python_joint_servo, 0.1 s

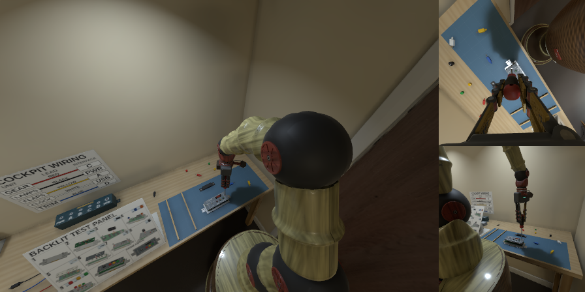R joints 9 -8 31 116 0 41 -70, 428 -61 1065, 0 0 -100, -88 48 0, 31. Torso joints 285. Base. Camera 48 157 1779, 64 -30 -71, -43 -90 0
arm.servo_j([0.155, -0.135, 0.539, 2.017, -0.001, 0.718, -1.227])
arm.gripper.move(0.031)
torso.move(0.285)
base.move(0.000, 0.000, 0.000)

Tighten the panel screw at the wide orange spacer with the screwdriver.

arm.servo_j([0.157, -0.131, 0.542, 2.014, -0.003, 0.715, -0.660])
arm.gripper.move(0.022)
